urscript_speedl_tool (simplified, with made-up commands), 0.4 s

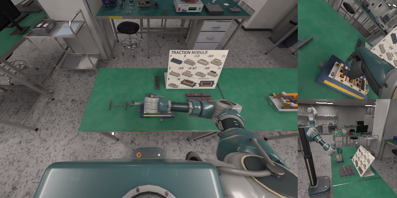R -2 619 314, 0 100 0, -1 0 100, 12, tips 15 28 124, 15 65 126, 6 44 74, -10 40 66, -22 39 59. Base. Head 0 60. Camera 689, 0 87 50, 100 0 0

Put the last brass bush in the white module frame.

speedl(in_tool([-0.011, 0.000, 0.000, 0.00, 0.01, 0.00]), a=5)
rq_move(224)
set_thumb([0.000, 0.000, 0.000])
set_index([0.000, 0.000, 0.000])
set_middle([0.000, 0.000, 0.000])
set_ring([0.000, 0.000, 0.000])
set_little([0.000, 0.000, 0.000])
set_base([0.002, -0.191, -0.001])
set_head([0.00, 0.00])
